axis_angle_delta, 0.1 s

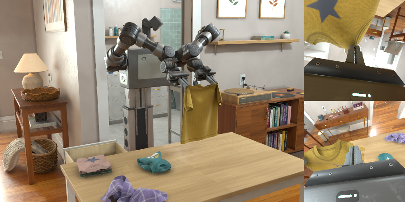R 698 -94 1176, 91 0 -40, 0 -100 0, 4. L 698 88 1175, 91 0 -41, 0 100 1, 4. Base. Camera 2069 -1008 1445, -87 45 -21, 46 89 -1

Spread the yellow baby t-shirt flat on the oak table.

right position: 3.2 0.2 0.1; rotation: 0.10 -0.98 0.15 3.4; gripper: 0.5
left position: 3.2 0.2 0.0; rotation: -0.11 -0.99 0.00 3.2; gripper: 0.7
base: 0.0 0.0 0.0
